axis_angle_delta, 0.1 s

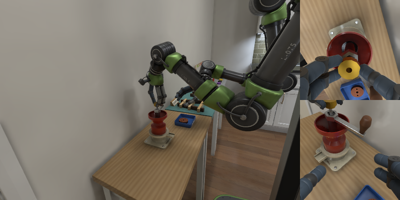R 427 -76 178, 70 43 -57, 59 -79 13, 70, tips 0 -44 145, 12 43 146, -12 43 147. L 528 46 209, 0 0 -100, 79 -62 0, 23, tips 0 21 145, 12 -19 146, -12 -19 147. Camera 314 666 462, 35 -87 -34, -94 -34 -8

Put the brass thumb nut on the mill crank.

right position: 0.0 0.0 0.0; gripper: 6.9; thumb: 0.0 0.0 0.1; index: 0.0 0.0 0.0; middle: 0.0 0.0 0.0
left position: 0.0 0.0 -0.2; gripper: 0.8; thumb: 0.0 -1.5 -0.5; index: 0.0 1.2 -0.4; middle: 0.0 1.3 -0.4
